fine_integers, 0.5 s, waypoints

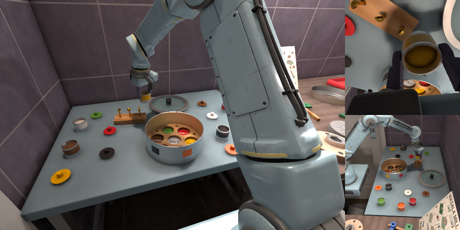R 617 149 123, 11 9 -99, 57 -82 -2, 47. Camera 17 188 402, 81 -24 -53, -28 -96 0
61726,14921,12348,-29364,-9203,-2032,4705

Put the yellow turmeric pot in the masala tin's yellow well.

44739,4061,12026,-27171,-13996,-1927,3785
